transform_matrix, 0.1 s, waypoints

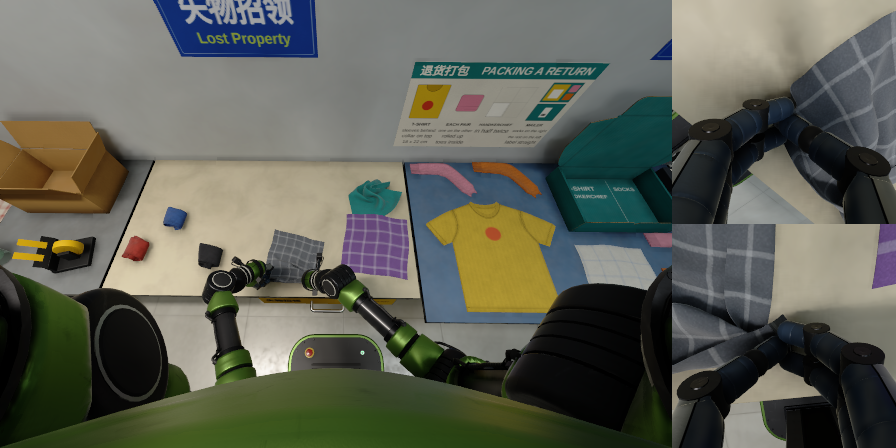R 361 62 828, 28 -1 -96, -4 -100 0, 0, tips 0 -6 145, 12 4 146, -12 3 145. L 371 248 829, 17 -11 -98, 74 -64 20, 0, tips 0 5 144, 12 -2 147, -12 -4 147. Base. Head 0 62. Camera 96 1 1755, 47 0 -88, 0 -100 0
right matrix: 0.960 -0.044 0.275 0.361 -0.043 -0.999 -0.011 0.062 0.276 -0.001 -0.961 0.828; gripper: 0.000; thumb: 0.000 -0.006 0.145; index: 0.012 0.004 0.146; middle: -0.012 0.003 0.145
left matrix: 0.647 0.743 0.172 0.371 0.762 -0.638 -0.109 0.248 0.029 0.202 -0.979 0.829; gripper: 0.000; thumb: 0.000 0.005 0.144; index: 0.012 -0.002 0.147; middle: -0.012 -0.004 0.147
base: 0.000 0.000 0.000
head: 0.000 1.084

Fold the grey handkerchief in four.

right matrix: 0.960 -0.045 0.275 0.360 -0.043 -0.999 -0.012 0.060 0.276 -0.001 -0.961 0.828; thumb: 0.000 -0.010 0.143; index: 0.012 0.010 0.145; middle: -0.012 0.010 0.145
left matrix: 0.672 0.728 0.140 0.369 0.740 -0.666 -0.092 0.250 0.026 0.166 -0.986 0.830; thumb: 0.000 0.010 0.143; index: 0.012 -0.010 0.145; middle: -0.012 -0.010 0.145
head: 0.003 1.083
